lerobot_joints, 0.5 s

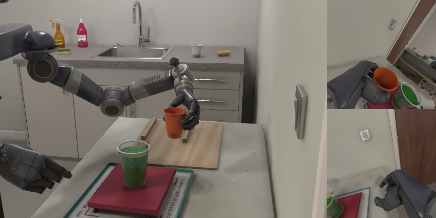R joints 100 65 -71 114 93 -59 44, 447 -303 244, 27 74 -62, 94 -35 0, 18, tips 15 24 124, 15 70 125, 7 44 74, -10 40 66, -22 39 59. L joints 38 59 -37 60 97 -86 5, 580 164 213, -34 -80 -49, -92 39 0, 55, tips 16 -13 124, 21 -83 125, 4 -82 125, -13 -78 121, -28 -78 109. Torso joints 533. Base. Camera 903 -991 646, -28 91 -31, 96 29 -2
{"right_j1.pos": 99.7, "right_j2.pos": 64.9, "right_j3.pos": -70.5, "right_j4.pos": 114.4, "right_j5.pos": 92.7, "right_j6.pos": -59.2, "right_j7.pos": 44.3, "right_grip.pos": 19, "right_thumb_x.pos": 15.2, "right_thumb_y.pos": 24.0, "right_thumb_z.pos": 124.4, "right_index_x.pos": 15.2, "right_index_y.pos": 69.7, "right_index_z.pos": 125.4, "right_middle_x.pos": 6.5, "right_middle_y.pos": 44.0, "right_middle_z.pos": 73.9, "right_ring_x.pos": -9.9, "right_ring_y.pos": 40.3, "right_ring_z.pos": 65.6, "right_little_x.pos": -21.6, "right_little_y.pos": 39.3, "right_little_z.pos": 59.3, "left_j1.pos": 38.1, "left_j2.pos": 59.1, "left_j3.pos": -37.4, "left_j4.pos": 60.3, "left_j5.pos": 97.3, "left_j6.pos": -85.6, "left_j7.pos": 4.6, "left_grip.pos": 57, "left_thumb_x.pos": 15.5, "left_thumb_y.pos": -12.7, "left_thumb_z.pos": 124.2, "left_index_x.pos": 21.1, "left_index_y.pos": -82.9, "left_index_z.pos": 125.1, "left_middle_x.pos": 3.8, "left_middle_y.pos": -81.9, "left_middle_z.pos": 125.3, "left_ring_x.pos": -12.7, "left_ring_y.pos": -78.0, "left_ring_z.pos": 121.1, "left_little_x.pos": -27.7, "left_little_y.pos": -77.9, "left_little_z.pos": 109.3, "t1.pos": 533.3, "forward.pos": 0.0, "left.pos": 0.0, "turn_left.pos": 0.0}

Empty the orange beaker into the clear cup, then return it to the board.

{"right_j1.pos": 99.6, "right_j2.pos": 65.0, "right_j3.pos": -70.5, "right_j4.pos": 114.4, "right_j5.pos": 92.7, "right_j6.pos": -59.2, "right_j7.pos": 44.4, "right_grip.pos": 19, "right_thumb_x.pos": 15.1, "right_thumb_y.pos": 24.1, "right_thumb_z.pos": 124.4, "right_index_x.pos": 15.0, "right_index_y.pos": 69.8, "right_index_z.pos": 125.9, "right_middle_x.pos": 6.4, "right_middle_y.pos": 44.2, "right_middle_z.pos": 73.6, "right_ring_x.pos": -10.0, "right_ring_y.pos": 40.2, "right_ring_z.pos": 65.4, "right_little_x.pos": -21.4, "right_little_y.pos": 39.3, "right_little_z.pos": 59.4, "left_j1.pos": 53.3, "left_j2.pos": 51.1, "left_j3.pos": -35.9, "left_j4.pos": 68.2, "left_j5.pos": 90.2, "left_j6.pos": -80.3, "left_j7.pos": 8.7, "left_grip.pos": 42, "left_thumb_x.pos": 16.1, "left_thumb_y.pos": -31.4, "left_thumb_z.pos": 121.3, "left_index_x.pos": 21.0, "left_index_y.pos": -73.1, "left_index_z.pos": 124.3, "left_middle_x.pos": 3.9, "left_middle_y.pos": -75.2, "left_middle_z.pos": 124.3, "left_ring_x.pos": -12.6, "left_ring_y.pos": -76.7, "left_ring_z.pos": 120.8, "left_little_x.pos": -27.6, "left_little_y.pos": -77.8, "left_little_z.pos": 109.4, "t1.pos": 533.0, "forward.pos": 0.0, "left.pos": 0.1, "turn_left.pos": 0.0}
